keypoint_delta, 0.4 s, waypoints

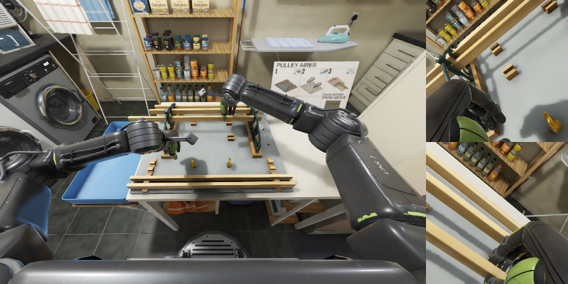R 52 432 513, 1 100 -4, -2 4 100, 9, tips 15 36 124, 21 60 125, 4 60 125, -13 60 122, -27 57 109. L -140 438 313, 0 100 -3, 2 -3 -100, 18, tips 15 -30 124, 21 -63 125, 4 -63 125, -13 -64 122, -28 -66 110. Base. Head 0 50. Camera 545, 0 77 64, 100 0 0

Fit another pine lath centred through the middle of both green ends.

R569500501500501508501500491t500511497i499495498m499496498r501497499l500500500 L501499500501501504501501495t500500500m500500500l500500500 B500500500
